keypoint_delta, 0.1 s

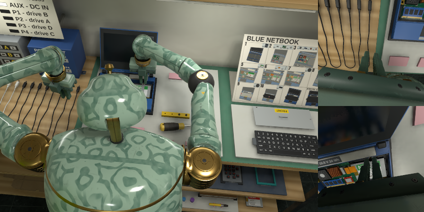R -41 953 853, 0 100 0, 100 0 -8, 8. L -339 873 695, 1 100 6, 97 0 -25, 12. Base. Camera 1842, 3 80 60, 100 -3 0

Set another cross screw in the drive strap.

R500503499509501499493501501 L500500500 B500500500
